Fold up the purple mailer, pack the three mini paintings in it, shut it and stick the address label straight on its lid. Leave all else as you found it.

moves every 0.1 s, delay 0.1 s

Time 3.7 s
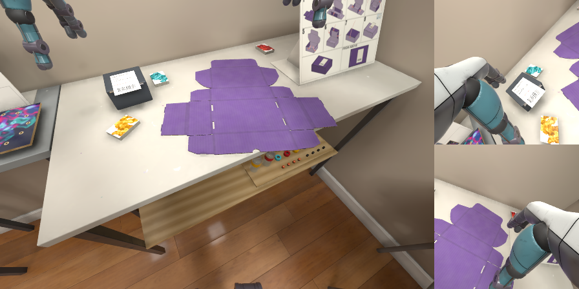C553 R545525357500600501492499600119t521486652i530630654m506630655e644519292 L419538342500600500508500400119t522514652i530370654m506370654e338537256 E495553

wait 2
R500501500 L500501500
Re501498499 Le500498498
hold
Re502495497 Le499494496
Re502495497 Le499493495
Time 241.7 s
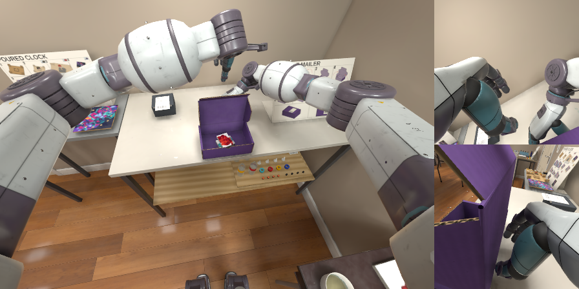C553 R511648402494592462400491495056t521520653i530596655m506596654e591571334 L505584404495595530515530406059t521482653i530403655m506403654e403562327 E496553

L500502498i500499500m500499500
L502514490
L503525480500501501500t501501500
L504529473m500499500
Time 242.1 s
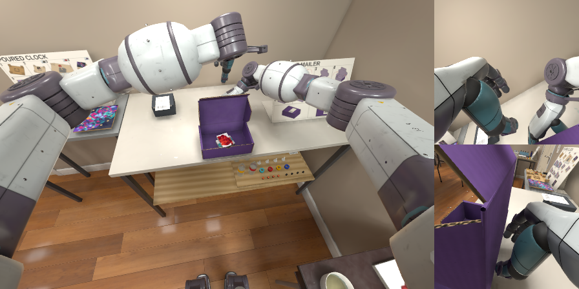C553 R511648402494592462400491495056t521520653i530596655m506596654e591571334 L505586403495595531515531406060t521482653i530402655m506402654e402564327 E496553

L504524470500500500500i500499500e496513496
L505519466e497510496
L506516464e499511497
L506518465e501513496
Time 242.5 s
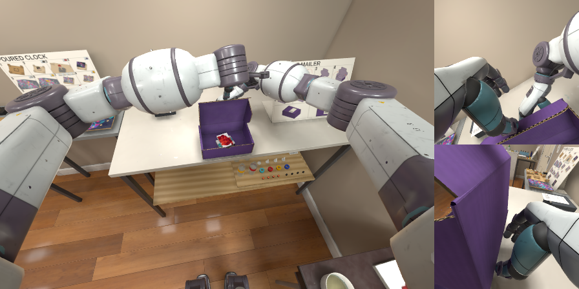C553 R511648401494592462400491495056t521520653i530596655m506596654e591571334 L506595392495595531514531406061t522482653i530401655m505401654e400570324 E496553

L506525468t500500501i500501500m500501500e502517496
L505528471e502518495
L505530472t500500501i500502500e502519495
L504529475t500498500e502517494
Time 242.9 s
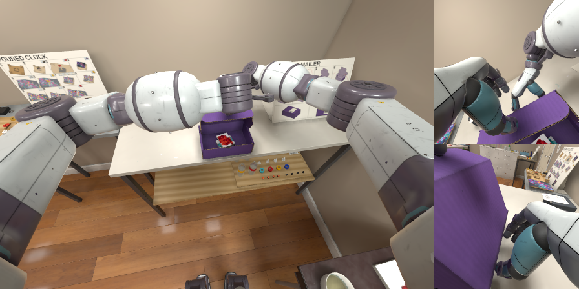C553 R511648402494592462400491495056t521520653i530596655m506596654e591571334 L509604377496595531514532406059t522481653i530401655m505401654e401577323 E496553

L503528480t500494499i500504500m500502500e502516494
L502524486t500491499i500506500m500503500e502514495
L501524489t500488498i500508499m500505499e501513495
L501524494t501485497i500511498m500507499e500512496
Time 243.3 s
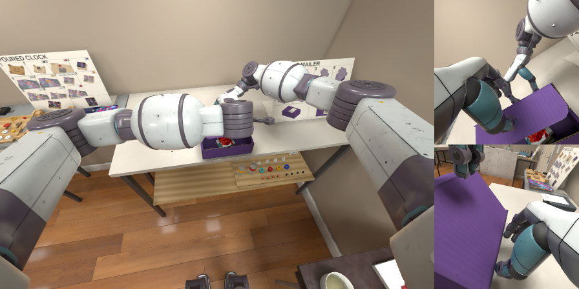C553 R511648402494592462400491495056t521520653i530596655m506596654e591571335 L510616367496595531514531406051t522475653i530405655m506403654e401584320 E496553

L500523498t500490499i500507499e500510495
L500521500502500501500t501491499i500506499m500505500
L500515501505500501500t500496500i500503500m500504500
L500514501509500501500t500500501i500499501m500501501
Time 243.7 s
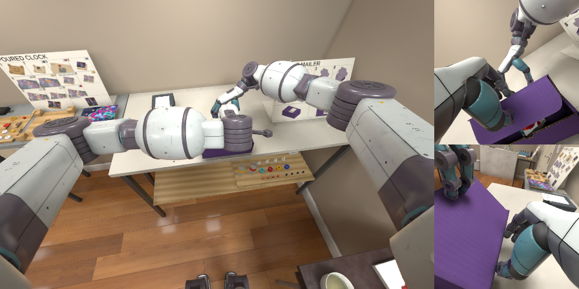C553 R511648402494592462400491495056t521520653i529596655m506596654e591571334 L511625365495595532514532406032t522465651i530415653m506410653e401588318 E496553

L499515500513500502500t500502501i500497501
Ri501500500 L499517498515500503500e504508498
L500519495517500503500t500505501i500499501m500502501e506509499
Rt502500500 L500521494518500503500e508512498
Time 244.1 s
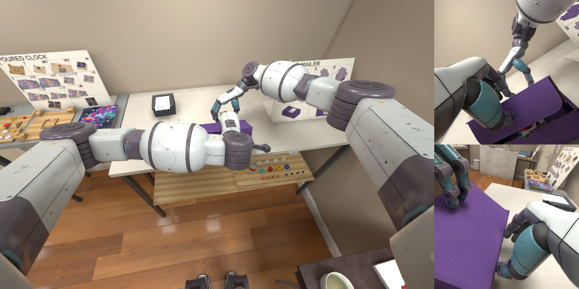C553 R511648402494592462400491496056t520520653i529596655m506596654e591571335 L511630364493588546513547413035t522468653i530413654m506411654e402591317 E496553

L501521494517500503500m500502500e509514497
L501513497511500502500e507509498
Rt502500501 L500509500e503504498
Li500504499
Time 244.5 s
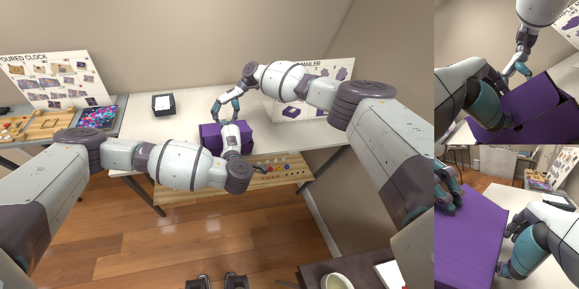C553 R511648402494592462400491496056t521520653i530596654m506596654e591571334 L511636362491576565511565425042t521472653i530410655m505410655e405596316 E496553

Ri501501500 Li500505499m501506499
L499505503499500500500t500501501m501505499
L498499506494500499500t500501500m501505498
Rt503500500 L498492510490500499500i500506499m500506498
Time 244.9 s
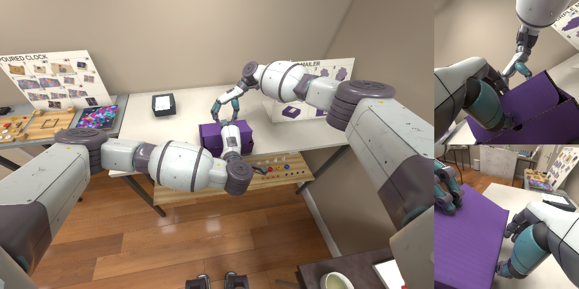C553 R511648402494592462400491496056t521520654i530596654m506596654e591571335 L511636362491576565511566425042t521472653i530409655m506409655e405596316 E496553

L498489511491501499500i500505499
L499490509494501499500t500494499m500501500e495489503
L499496506500500500500t501489499
L499501504505500501500m500498501
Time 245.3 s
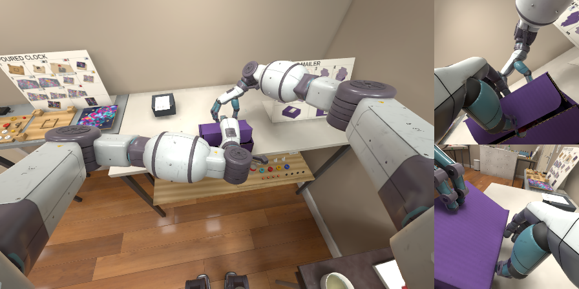C553 R511648402494592462400491496056t521520654i530596654m506596654e591571334 L511633364492583555511556418042t521477654i530414654m506414654e403593317 E496553

Rt502500499 L500508500507500501500t501491499m500499500
L500511498508500501500t500494499i500502500
L500513496507500501500m500502500
Ri500500501 L500513497506500501500
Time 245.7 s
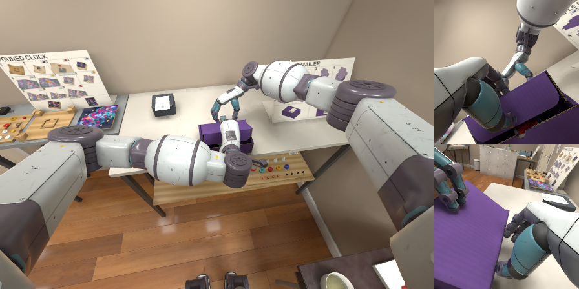C553 R511648402494592462400491496056t521520653i530596654m506596654e591571334 L511634364491578562511563423039t521472653i530413654m506412654e404594316 E496553

L500509499504500501500e504503501
L500504501e503499502
Rt502500501i501500500
hold
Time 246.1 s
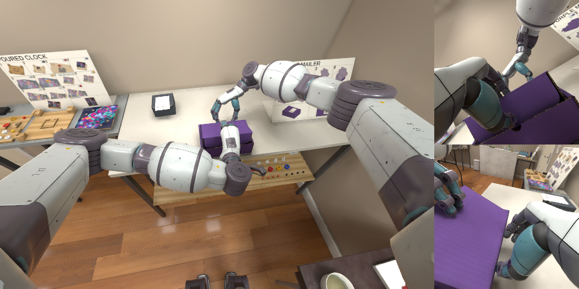C553 R511648402494592462400491496056t521520653i530596655m506596654e591571334 L511637363491574567510568427038t521472653i530414654m506413654e405596316 E496553

L499501502499500500500t500496500m500501500
L500501501495500500500t500499500i500501500m500500499
L500500499490500499500t500501500i500499500m500499500
Rt502499500 L500500498487500498500
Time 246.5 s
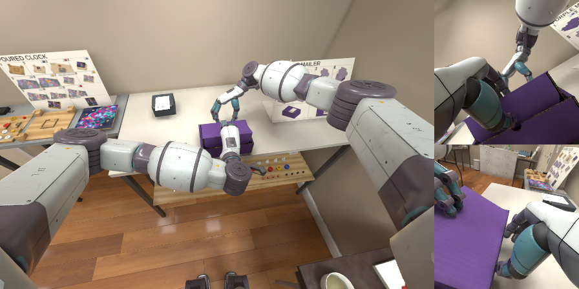C553 R511648402494592462400492496056t522520653i530596655m506596654e591571334 L511637363491575565510566425039t521473654i530414654m506413654e405596316 E496553

L500499498487500498500t500498500e495497500
Ri500499499 L500501498488500498500t500499500
L501503497489500499500t500501500i500499500m500499500
Rt500501500i499500500 L502511496492500499500t500505500i500495500m500495500
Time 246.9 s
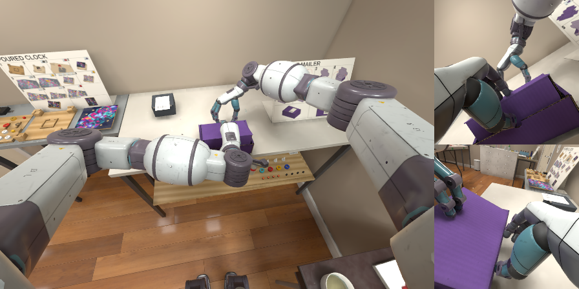C553 R511648401494592462400491495056t523519653i531596655m506596654e591571334 L511637361493585552512553416041t521473654i530412654m506411654e403595315 E496553

Rt499500500 L502518495496500499500t500501500i500498500m500499500e501507496
L502524494497500500500t500503500i500495500m500496500e502508496
Rt499500500 L502522495498500500500t500504500i500496500m500495500e503509495
L502514497e501506496
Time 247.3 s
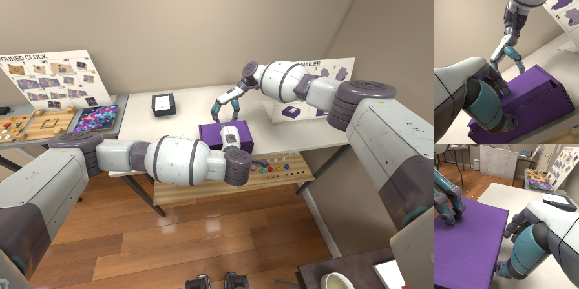C553 R511648401494592462400491495056t522519653i530596655m506596654e591571334 L512643359494590544512544411047t521476654i530409654m506407655e403598314 E496553

Le500502499
Lm500499500
L500501500499500500500m500501500
hold
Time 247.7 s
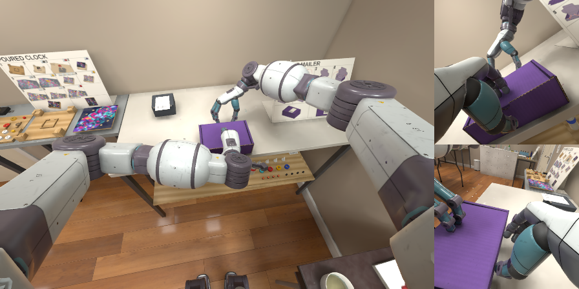C553 R511648402494592462400491495056t522519653i530596655m506596654e591572334 L512648358494590543512543411055t521479654i530405655m506402654e404599313 E496553

Lm500502500
Lm500502500
Lm500503500
R501490502503500498500 L500489500501500499500t500499500i500501500
R502471506508501493500 L499467500504500498500t501496500i500502500m500501500e496489505
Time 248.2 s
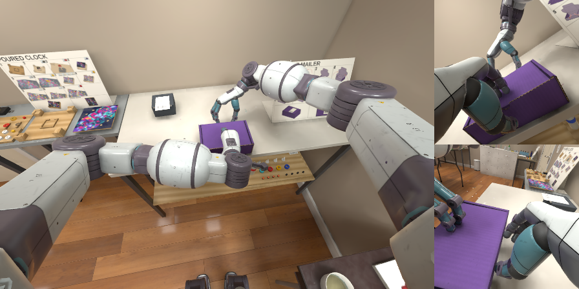C553 R511648401494592462400492495056t522519653i530596655m506596654e591571334 L512647357494590542512543410055t521480654i530405655m506403654e404599313 E496553

R510461508512501489500 L493455502506500498500t501491499i500505500m500501500e491481506
R524468504513502488500 L484461505507500498500t501486498i500508499m500503499e482480502
R537482501513502488500 L472477510507500498500t499500500i500501500m500503500e471485494
R544485502513502488500 L463488517507500498500t499504500e461486487
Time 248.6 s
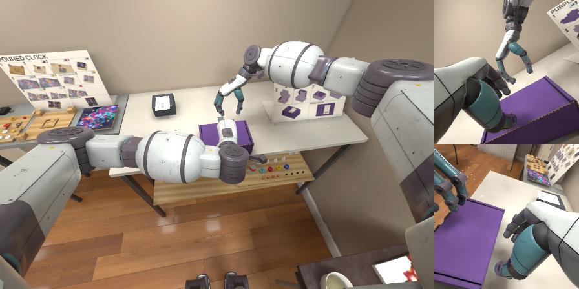C553 R518635405509597479400508498056t522519653i530596655m506596654e600558334 L508631360497587550514550414041t522470652i530411654m506406654e400593315 E496553

R546484503513501488500 L456495521507500498500t499506501i500498501m500502501e455485480
R546486502512501488500 L451499522507500498500t500502500e453485476
R535489500509501491500 L449500521507500498500i500501500m500501500e454485473
R517494500505501496500 L449500521507500498500t500499500i500501500m500501500e457486471
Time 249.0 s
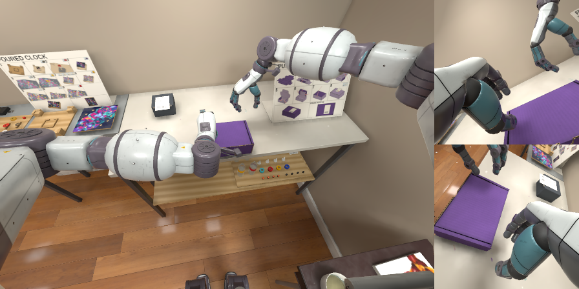C553 R538629406525597496403525503056t522519653i530596655m506596654e616546327 L489629369499581558515558420046t521475653i530409655m506409655e381587307 E496553

L449500522507500498500i500502500e460486470
L449502523507500498500t501495499i500504499m500502499e463487470
L449502523507500498500t500498500i500502500m500503500e467487470
L450500522507500498500t500496500i500503500e470487471
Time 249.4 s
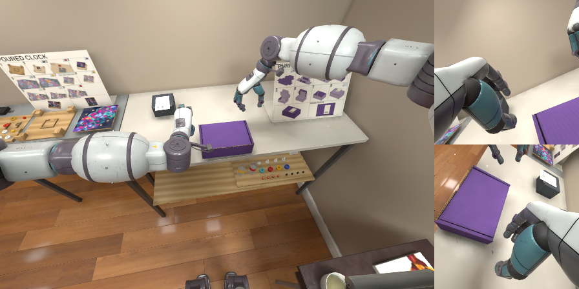C553 R541628406527596499404527504056t522519653i530596655m506596654e619544325 L467629378501575566517565426041t521473653i530412654m506410654e364581295 E496553

L450499521507500498500t500501500i500500501m500501500e473488471
L450501521507500497500t500500501i500501500m500501500e476490473
L450500522507500497500t500495499i500505499m500503499e479490475
L450501522507500498500t500500501i500501499m500501500e482492476
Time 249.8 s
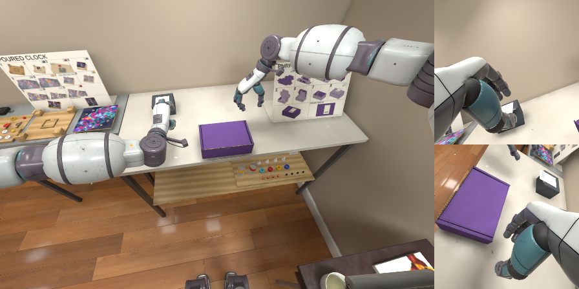C553 R540627406527596499404527504056t522519653i530596655m506596654e619544325 L446628388504568573520572433039t521472653i530413655m506412654e352575283 E496553

L450500522507500498500t500499500i500501500e485493478
L450501522507500498500t500497500i500502500m500501500e487494481
L461501516505500498500t500499500i500500501m500501500e492497487
L481500508503500499500t500497500i500501500
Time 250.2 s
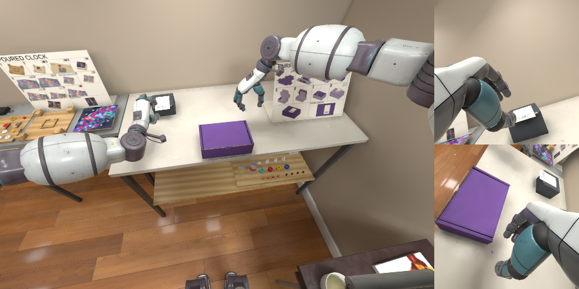C553 R540628406527596499404527504056t522519653i530596655m506596654e619544325 L427628397505561579521577439035t521470653i530415654m506413654e345572274 E496553

L496499502t500501500i500499500m500501500
hold
hold
hold
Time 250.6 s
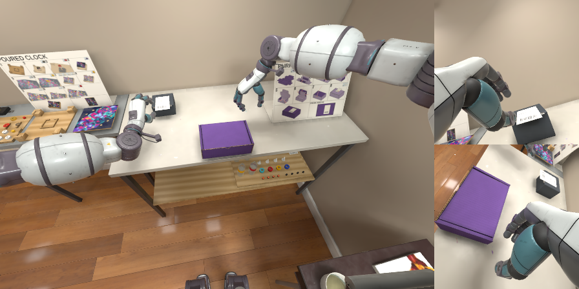C553 R540628406527596499404527504056t522519653i530596655m506596654e619544325 L422628399506559581522578441033t521469653i530415654m506415654e344572272 E496553

hold
L500500501
hold
hold
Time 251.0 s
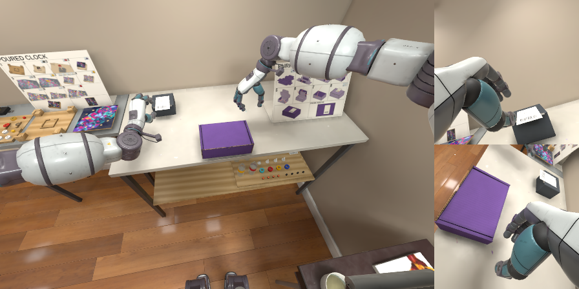C553 R540628406527596499404527504056t522519653i530596655m506596654e619544325 L423628399506559581522578441034t521469653i530415654m506415654e345572272 E496553

hold
L506517512501500500500
L511533524502500501500e522522525
L512539529502499501500e526524528
L509531529502499501500e524521524
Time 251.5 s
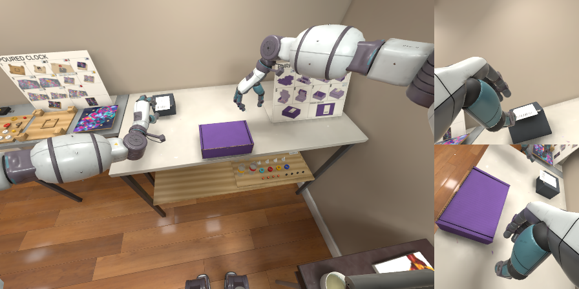C553 R541628406527596499404527504056t522519653i530596655m506596654e619544325 L425635405506558581522579442034t521469653i530415654m506415654e349577278 E496553

L505521526e519514519
L501512522e514508515
L498503519e510503511
L497501516500500500500e507501508
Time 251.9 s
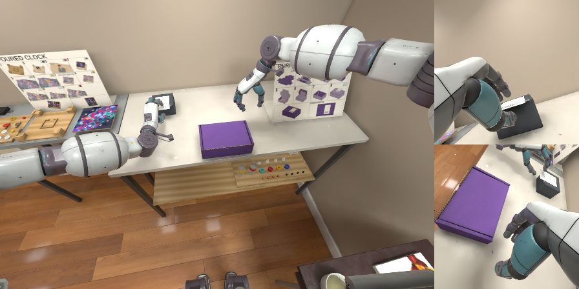C553 R540628406527596499404527504056t522519653i530596655m506596654e619544325 L427644416504556583521580444034t521469653i530415654m506415654e357583285 E496553

L498501510
hold
hold
Lt500499500i500501500m500501500
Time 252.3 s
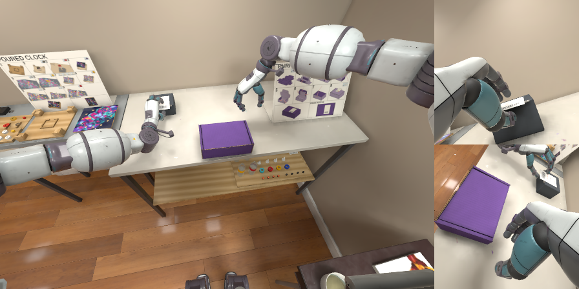C553 R540628406527596499404527504056t522519653i530596655m506596654e619544325 L426645420504556583521580444034t521469653i530415654m506415654e359583288 E496553

L500499499t500495500i500504500m500504500
hold
Li500504500m500504500
Lt500496500i500505500m500504500
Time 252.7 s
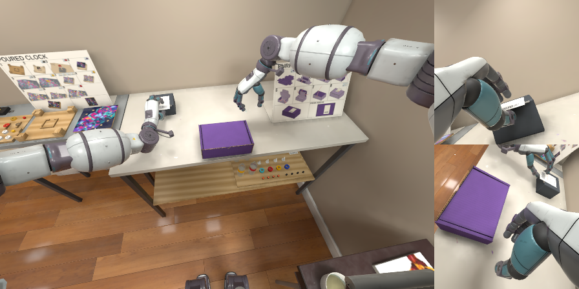C553 R540628406527596499404527504056t522519653i530596655m506596654e619544325 L427644420504556583521580444027t521466653i530418654m506418654e359583288 E496553

Lm500504500
Lt500496500i500505500m500504500
Lt500496500i500505500m500504500
Lt500496500i500505500m500504500
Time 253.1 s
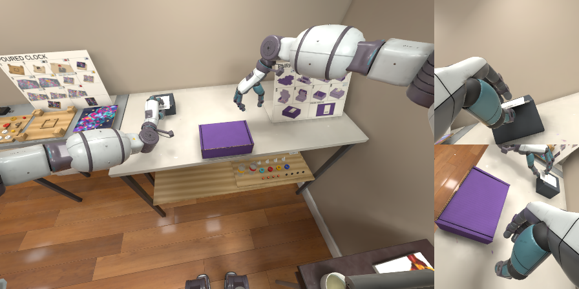C553 R540628406527596499404527504056t522519653i530596655m506596654e619544325 L427644420504556583521580444019t522462653i530423655m506422654e359583288 E496553

Lt500496500i500505500m500504500
Lt500496500i500505500m500504500
Lt500496500i500505500m500504500
Lt500496500i500505500m500505500
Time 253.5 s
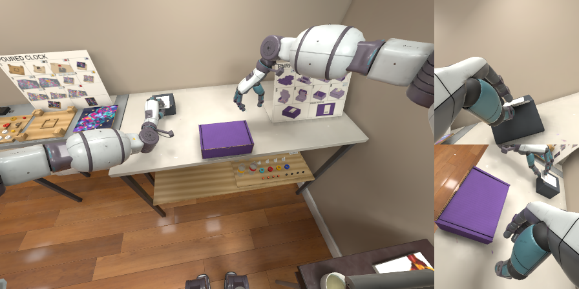C553 R540628406527596499404527504056t522519653i530596655m506596654e619544325 L427644420504556583521580444010t522458653i530428655m506427654e359583288 E496553

Lt500496500i500505500m500505500
Lt500496500m500502500
Lt500495498i500504498m500502499
Lt501484494i500510495m500505497
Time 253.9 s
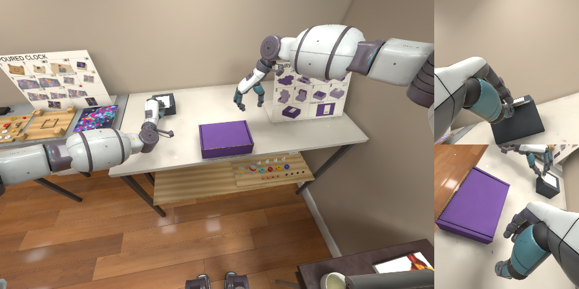C553 R540628406527596499404527504056t522519653i530596655m506596654e619544325 L427644420504556583521580444002t522454654i530434655m506430655e359583288 E496553

Lt503474489i499517492m500509495
Lt503472488i499518492m501510495
Li499518492m501511495
hold
